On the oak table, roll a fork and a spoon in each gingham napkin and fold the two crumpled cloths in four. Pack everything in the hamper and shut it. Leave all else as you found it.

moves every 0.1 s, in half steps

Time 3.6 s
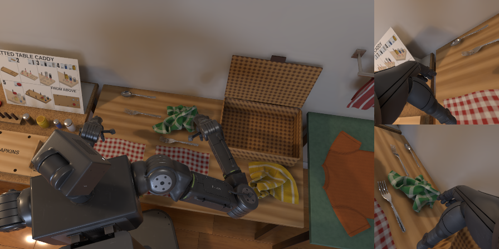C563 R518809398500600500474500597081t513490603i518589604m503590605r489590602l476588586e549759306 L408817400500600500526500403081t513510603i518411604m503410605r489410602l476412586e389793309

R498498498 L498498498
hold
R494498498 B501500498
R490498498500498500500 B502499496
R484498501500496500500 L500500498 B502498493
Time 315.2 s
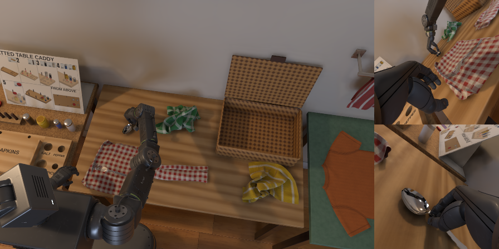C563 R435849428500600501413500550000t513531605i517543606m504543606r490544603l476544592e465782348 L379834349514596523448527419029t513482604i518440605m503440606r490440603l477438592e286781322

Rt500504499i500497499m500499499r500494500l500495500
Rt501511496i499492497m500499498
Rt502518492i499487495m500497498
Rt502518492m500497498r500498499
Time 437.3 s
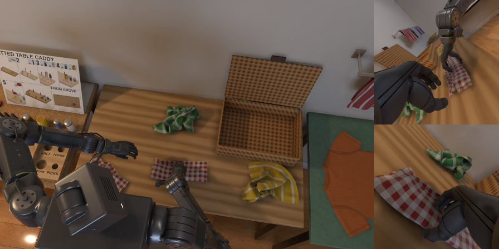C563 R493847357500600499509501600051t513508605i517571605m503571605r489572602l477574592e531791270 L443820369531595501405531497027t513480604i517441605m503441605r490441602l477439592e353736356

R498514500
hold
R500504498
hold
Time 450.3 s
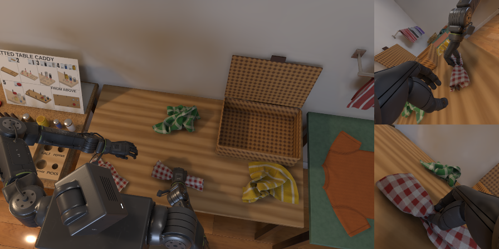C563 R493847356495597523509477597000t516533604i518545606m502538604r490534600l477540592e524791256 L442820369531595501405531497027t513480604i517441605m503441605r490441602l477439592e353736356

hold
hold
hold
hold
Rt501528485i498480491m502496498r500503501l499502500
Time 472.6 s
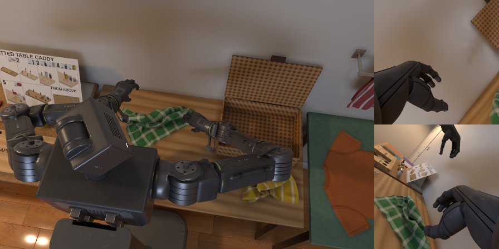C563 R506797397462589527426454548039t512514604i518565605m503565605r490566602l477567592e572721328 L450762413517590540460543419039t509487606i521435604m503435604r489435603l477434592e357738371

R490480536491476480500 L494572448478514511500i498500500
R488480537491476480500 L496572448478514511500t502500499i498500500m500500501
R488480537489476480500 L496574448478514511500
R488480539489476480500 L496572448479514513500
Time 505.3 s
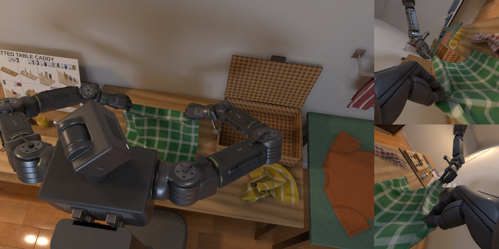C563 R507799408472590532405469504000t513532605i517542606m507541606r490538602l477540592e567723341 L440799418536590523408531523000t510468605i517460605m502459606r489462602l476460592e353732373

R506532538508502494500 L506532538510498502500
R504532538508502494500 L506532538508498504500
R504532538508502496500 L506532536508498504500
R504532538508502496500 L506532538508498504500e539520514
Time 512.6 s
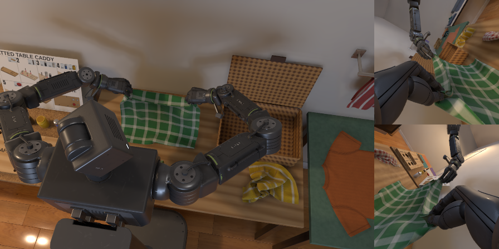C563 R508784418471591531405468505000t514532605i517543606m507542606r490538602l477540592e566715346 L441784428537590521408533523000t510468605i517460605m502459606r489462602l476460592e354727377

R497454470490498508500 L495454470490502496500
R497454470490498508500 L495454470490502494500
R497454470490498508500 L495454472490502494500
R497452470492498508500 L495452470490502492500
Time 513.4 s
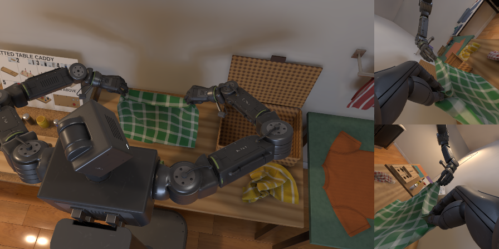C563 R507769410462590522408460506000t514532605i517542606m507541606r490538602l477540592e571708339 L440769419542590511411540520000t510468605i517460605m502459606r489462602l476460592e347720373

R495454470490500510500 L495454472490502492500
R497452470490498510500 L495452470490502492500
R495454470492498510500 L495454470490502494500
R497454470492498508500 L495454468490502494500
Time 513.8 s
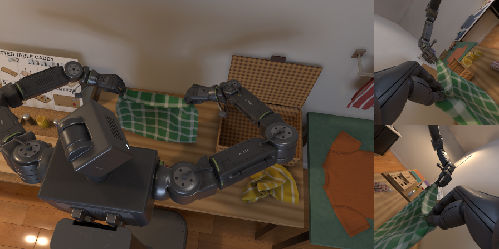C563 R506762405458589517411456508000t514532605i517542606m507541606r490538602l477540592e573705335 L439762415546589505412544518000t510468605i517460605m502459606r489462602l476460592e344718371

R494456466492498508500 L494456466490502494500
R496458466492500506500 L494458464490500494500
R494460462490500506500 L494460462488500497500
R494462460490500506500 L494462460488500497500
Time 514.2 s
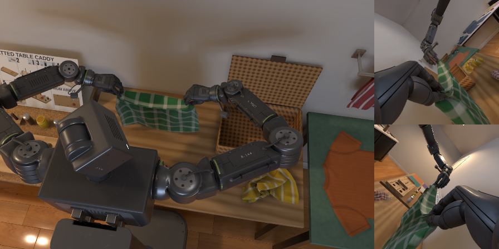C563 R506755400454588513412453510000t514532605i517542606m507541606r490538602l477540592e575703331 L438755409548588500414548516000t510468605i517460605m502459606r489462602l476460592e341716369

R494464458490498506500 L492464458488500497500
R494468456490498506500 L492468456490500496500e483482483
R494472452 L492474452492502496500
R492478450494500504500 L492480450494502496500
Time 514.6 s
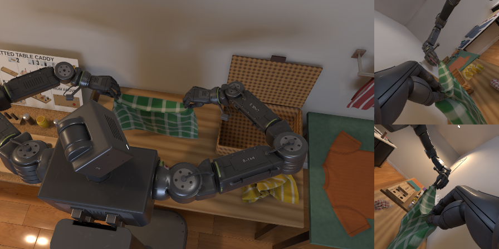C563 R505750393451587508414451512000t514532605i517542606m507541606r490538602l477540592e577702325 L437750403550587495414550513000t510468605i517460605m502459606r489462602l476460592e338713365

R492486446496500504500 L492486448
R492492446498500504500 L492492446498500498500
R494496444500500504500 L492496444498500498500
R494498444 L492498444498500496500
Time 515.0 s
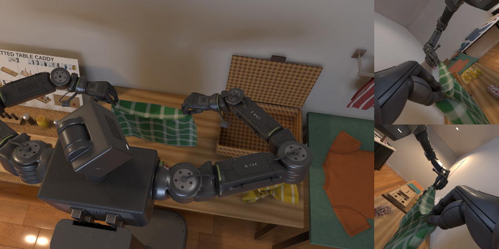C563 R504748385450586508415449512000t514532605i517542606m507541606r490538602l477540592e578702318 L436748394551586493415551513000t510468605i517460605m502459606r489462602l476460592e335712361

R492498448500500504500 L492500448
R492500452 L494500452
R494500460 L494500460500500498500
R495500468 L495500468
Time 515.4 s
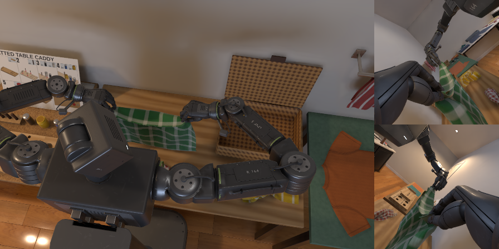C563 R502748377448585508416448513000t514532605i517542606m507541606r490538602l477540592e579703312 L435748387552585493416553512000t510468605i517460605m502459606r489462602l476460592e332712356

R497500478 L497498478
L497498488
hold
hold
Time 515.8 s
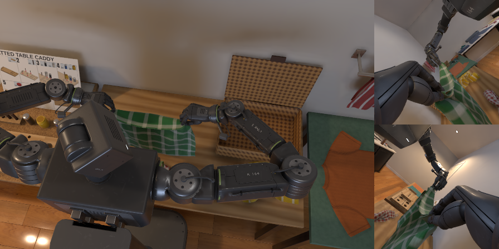C563 R502749375448585508416448513000t514532605i517542606m507541606r490538602l477540592e579703310 L435748384552585493416553512000t510468605i517460605m502459606r489462602l476460592e331711354

hold
hold
hold
R498498496 L500502498
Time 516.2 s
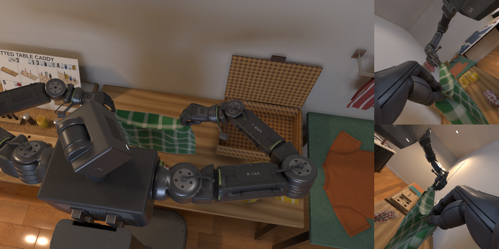C563 R502749375448585508416448512000t514532605i517542606m507541606r490538602l477540592e579703310 L435748384552585493416553512000t510468605i517460605m502459606r489462602l476460592e331711354

L500502500
hold
hold
hold
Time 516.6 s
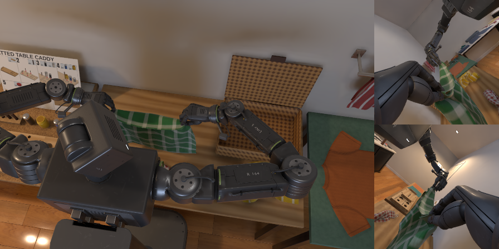C563 R502749375448585508416448512000t514532605i517542606m507541606r490538602l477540592e579703310 L435749385552585493416553512000t510468605i517460605m502459606r489462602l476460592e331711355

hold
hold
hold
hold
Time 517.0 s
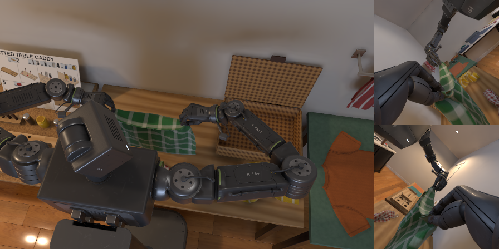C563 R502749375448585508416448512000t514532605i517542606m507541606r490538602l477540592e579703310 L435749385552585493416553512000t510468605i517460605m502459606r489462602l476460592e331711355

hold
hold
hold
hold
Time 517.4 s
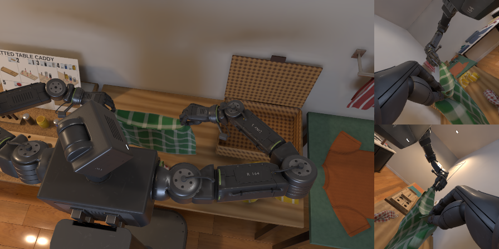C563 R502749375448585508416448512000t514532605i517542606m507541606r490538602l477540592e579703310 L435749385552585493416553512000t510468605i517460605m502459606r489462602l476460592e331711355

hold
hold
hold
hold
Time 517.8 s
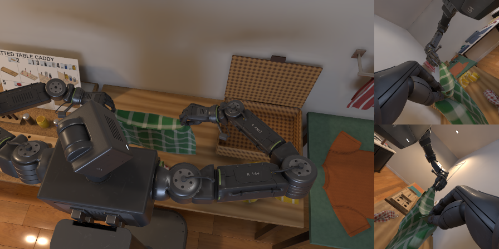C563 R502749375448585508416448512000t514532605i517542606m507541606r490538602l477540592e579703310 L435749385552585493416553512000t510468605i517460605m502459606r489462602l476460592e331711355

hold
hold
hold
hold
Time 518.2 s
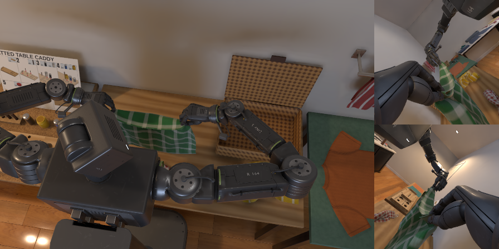C563 R502749375448585508416448512000t514532605i517542606m507541606r490538602l477540592e579703310 L435749385552585493416553512000t510468605i517460605m502459606r489462602l476460592e331711355

hold
hold
hold
hold
R498502496 L498502494
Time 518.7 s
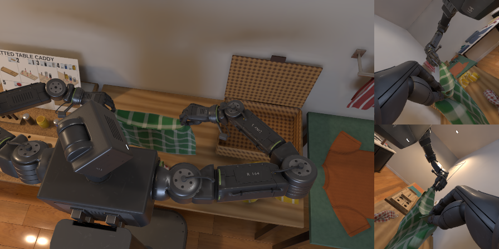C563 R502749375448585508416448512000t514532605i517542606m507541606r490538602l477540592e579703310 L435749385552585493416553512000t510468605i517460605m502459606r489462602l476460592e331711355

R498504492 L498504492
R498508490 L498508490
R497510488 L498510490
R499510488 L497512488
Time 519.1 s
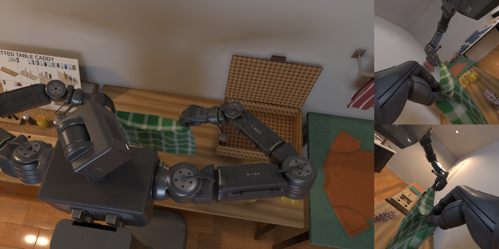C563 R502750374448585508416448512000t514532605i517542606m507541606r490538602l477540592e579704309 L434750384552585493416553512000t510468605i517460605m502459606r489462602l476460592e331712354

R499512488 L497512488
R499512488 L497512486
R497512488 L497512486
R497512486 L497512486
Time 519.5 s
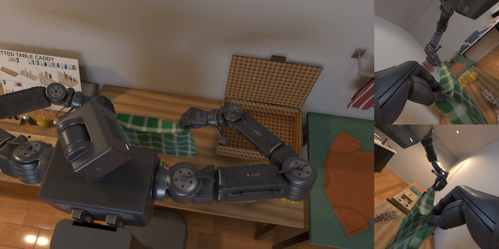C563 R502752372448585508416447512000t514532605i517542606m507541606r490538602l477540592e579704308 L434752382552585493416553512000t510468605i517460605m502459606r489462602l476460592e330712353

R497512486 L497512488
R497512488 L499512488
R497510488 L499510488
R498508490 L500508490
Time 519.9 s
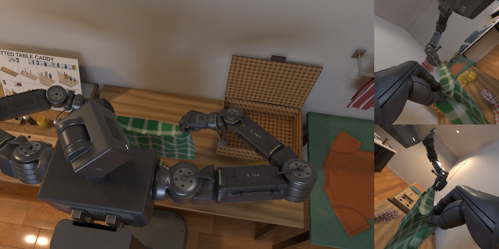C563 R501754371448585508416448512000t514532605i517542606m507541606r490538602l477540592e580704307 L434754381552585493416553512000t510468605i517460605m502459606r489462602l476460592e330713352

R500506492 L498506492
R500504494 L498504494
hold
hold
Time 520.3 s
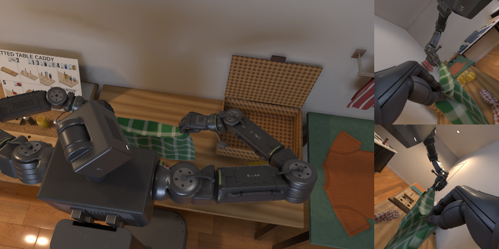C563 R501755370448585508416448512000t514532605i517542606m507541606r490538602l477540592e580705307 L434755380552585493416553512000t510468605i517460605m502459606r489462602l476460592e330713352

hold
hold
R502512538506500496500 L504512538506500502500e515504527
R506526580512500491500 L508526580514500505500
R511542616517500487500e485498609 L513540616520500507500
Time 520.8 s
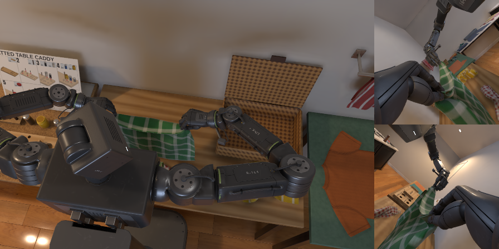C563 R502757377450586510414449510000t514532605i517542606m507541606r490538602l477540592e579705312 L435757386551586496415551515000t510468605i517460605m502459606r489462602l476460592e331713355

R514552632519502485500 L518552629524500509500
R516560629523502483500 L518562629526498509500
R515568621523502483500 L519568621529498511500e559538563
R513576612525502481500 L517576609529496511500e561536559
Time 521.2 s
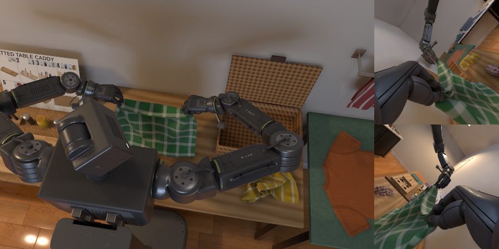C563 R505767398457588520411456505000t514532605i517543606m507541606r490538602l477540592e575706329 L438767408547588508413545521000t510468605i517460605m502459606r489462602l476460592e340719366

R513584604525504479500 L517584601529494513500
R510594598525506479500 L514592597529494515500
R510600594525506479500 L514600593529494515500
R510604588525506479500 L514604589529494513500
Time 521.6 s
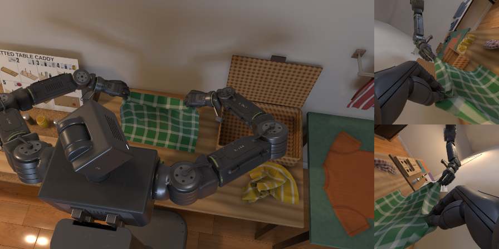C563 R507782414468589532406465502000t514532605i517543606m507541606r490538602l477540592e569713342 L440782424541589522410535525000t510468605i517460605m502459606r489462602l476460592e350726374

R510606584525506481500 L514606583531494513500e571556529
R510604580525508483500 L512604580531494511500e575558523
R509602576525508483500 L511602576529494511500e579560519
R509598572523508483500 L511598572526492509500e585562514
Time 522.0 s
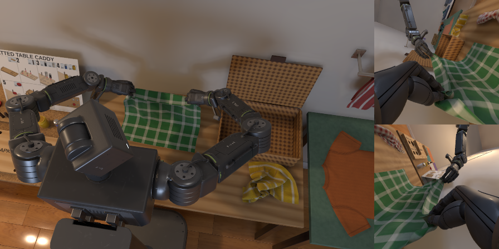C563 R509799428477586545404474501000t514532605i517543606m507542606r490538602l477540592e560724350 L442798438535586536407527527000t510468605i517460605m502459606r489462602l476460592e361735378

R509594570521506485500 L511594570524492509500e591562512
R509588564519506487500 L509588562522492507500e594558508
R508580556520506489500 L508580556522494505500e596552504
R506568544518506489500 L506568544520494505500
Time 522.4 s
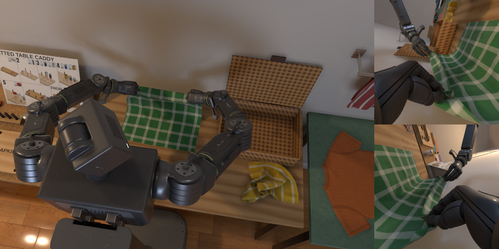C563 R511813439484583554402480501000t514532605i517543606m507542606r490538602l477540592e548736356 L444812449531582547406521526000t510468605i517460605m502459606r489462602l476460592e375744379

R506554534514506491500 L504554534518496505500
R503534518510504494500 L503536518
hold
R500504500
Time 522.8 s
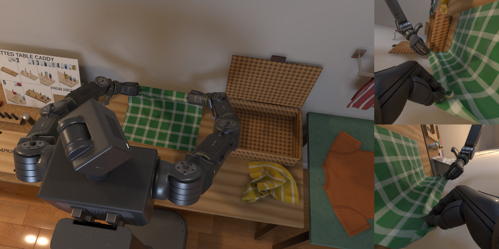C563 R511818443487580558402483502000t514532605i517543606m507542606r490538602l477540592e539742359 L444818453529580552405517526000t510468605i517460605m502459606r489462602l476460592e385748379

hold
hold
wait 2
R498492490498500500500 L498492490498500500500
R497488480494500502500 L495486480494500500500
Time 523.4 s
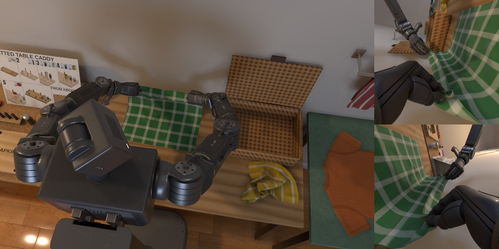C563 R511818443488580558401483503000t514532605i517543606m507542606r490538602l477540592e539742359 L444818453529580552405517526000t510468605i517460605m502459606r489462602l476460592e385748379

R497482468490498502500 L493480470488500499500
R496478458486498505500 L490476462484502499500
R494474452484498505500 L492474456480502499500
R494476450482498507500 L492476454480502499500
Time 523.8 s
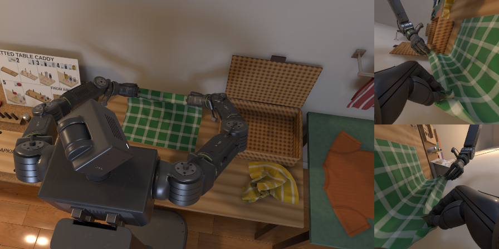C563 R511816437486584553402482503000t514532605i517543606m507542606r490538602l477540592e546738356 L443815448529584546405519525000t510468605i517460605m502459606r489462602l476460592e378746378

R492478450482498507500 L492480452478502501500
R494482450482498507500 L490486452478502501500
R494490448480498505500 L490492452478500503500e474480503
R494496448476500503500 L492500450476500505500e480480503
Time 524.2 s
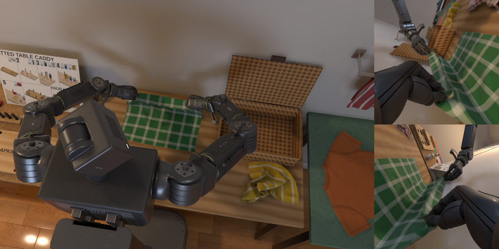C563 R510813429483588545402479504000t514532605i517543606m507542606r490538602l477540592e552734353 L442813440529589536405521523000t510468605i517460605m502459606r489462602l476460592e371743378

R492502448474500501500 L492506452476500505500e486484505
R492508450474500499500 L492510452476500505500
R492510452476500499500 L492514452476500505500
R494514452476502499500 L492516454478498507500
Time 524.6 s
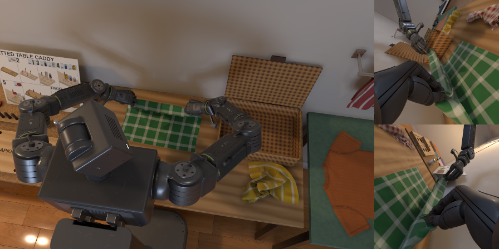C563 R508814421482593532402479507000t514532605i517543606m507542606r490538602l477540592e555731353 L441815433526593524404521520000t510468605i517460605m502459606r489462602l476460592e368741378

R494518452476502499500 L492520454478498509500
R492522452476502499500 L494522456478498509500
R492524456476500497500 L494524458478500509500
R492526458476500497500 L494526458478500509500m502509495
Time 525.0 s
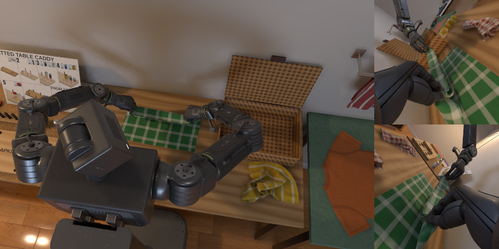C563 R507818414483597520402481511000t514532605i517543606m507542606r490538602l477540592e555730353 L440818425521597513403519517000t510468605i517460605m502459606r489462602l476460592e368741378

R494528460474500497500 L494528460478500509500
R494530460474500497500 L494528460478500509500
R494530460476500497500 L494530462478500509500
R494532460476500495500 L494532464478500511500
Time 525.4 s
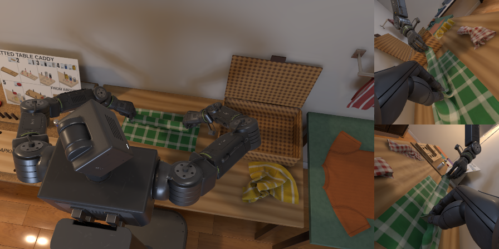C563 R506823407485599506402484513000t514532605i517543606m507542606r490538602l477540592e553731355 L439823419517599501402516515000t510468605i517460605m501459606r489462602l476460592e369742378

R494534462476500495500 L494534466478500511500e530508507
R494536464476500495500 L496534466478500511500e532510507
R494536466476500495500 L497536468478500511500e536512506
R495538468476498495500 L495538468478502511500
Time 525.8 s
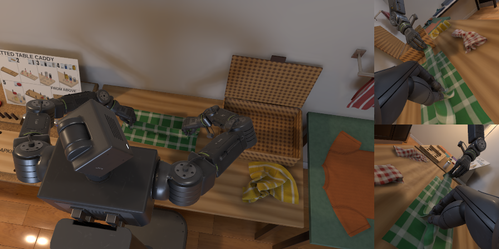C563 R506829401487599493402488515000t514532605i517543606m507542606r490538602l477540592e549733357 L438829414511599489402512513000t510468605i517460605m501459606r489462602l476460592e373743379

R495536470478500495500 L495536472480502511500
R495534474480498495500 L495532474482502509500
R495528478484500497500 L497526478484500509500
R497522482486500497500 L497522482488500507500
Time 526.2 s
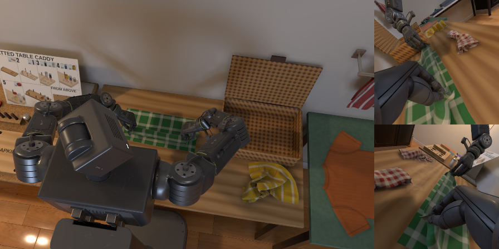C563 R505834397489598481402492516000t514532605i517543606m507542606r490538602l477540592e544737358 L437834409506598479401508513000t510468605i517460605m501459606r489462602l476460592e379746379

R497514488
L498506492
hold
hold
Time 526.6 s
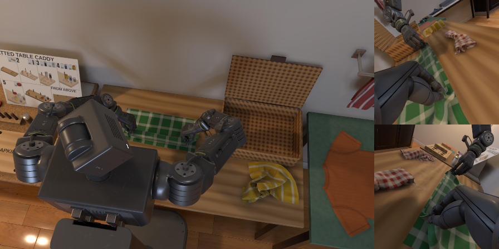C563 R505836396490597477402494516000t514532605i517543606m507542606r490538602l477540592e542739359 L437836408504597476401507513000t510468605i517460605m501459606r489462602l476460592e381747379

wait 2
R500502496 L500504498
R500508494502500500500 L500508496502500502500
R500514492504498498500 L498516494
R500520490 L498518494504500502500
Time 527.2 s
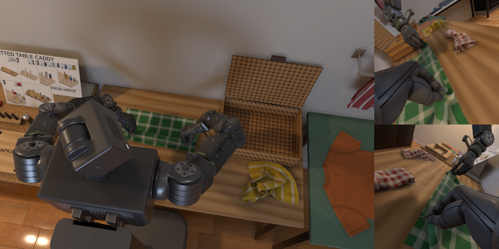C563 R505838395490597478402494516000t514532605i517543606m507542606r490538602l477540592e542740358 L437838408503597476401506513000t510468605i517460605m501459606r489462602l476460592e381748378

R500522490504498496500 L498522492506500502500
R500524490504500496500 L498524492506500502500
R500524490506500496500 L498524492506500502500
R500524490 L498524494506500502500
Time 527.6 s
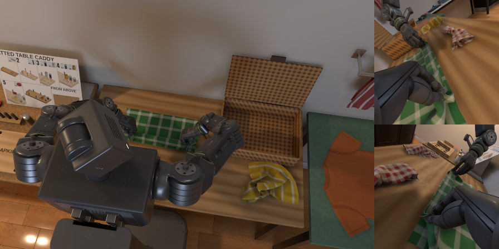C563 R505842394492598480401495515000t514532605i517543606m507542606r490538602l477540592e541742358 L436842407502598479401505513000t510468605i517460605m501459606r489462602l476460592e383750377

R500522490506500498500 L498522494506500502500
R500520490504500498500 L496520494506500502500
R498516492504500498500 L498516494
R500512494 L498512494
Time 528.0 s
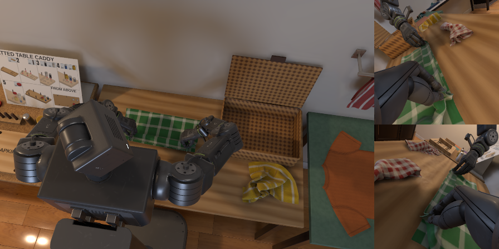C563 R505845393493598482401496515000t514532605i517543606m507542606r490538602l477540592e540744356 L436845406502598482401504513000t510468605i517460605m501458606r489462602l476460592e384752376

R500508496502500498500 L498508496502500502500
hold
hold
hold
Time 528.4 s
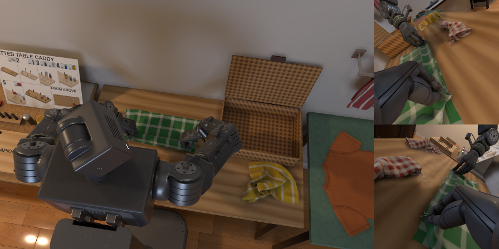C563 R505846393494598483401497515000t514532605i517543606m507542606r490537602l477540592e539745356 L436846406501598483401503514000t510468605i517460605m501459606r489462602l476460592e385753375

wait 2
R502500496t502525489i499488495m497493496r499504501l499503501 L496498498t506476489i499511495m502506497r500497500l499498501
R506500496t500505497i500505500m497506500r498516503l496512503 L494500498t504495497i501491502m501492500r498485502l497487503
R508500496t499481501i501524501m499523501r499530502l499526502 L490500498t503519501i501472503m501475501r500470501l499474502
R508498496t499471500i500526500m499533500r500531501l501530499 L490500498t503528500i500470501m501471499r500469500l502471499
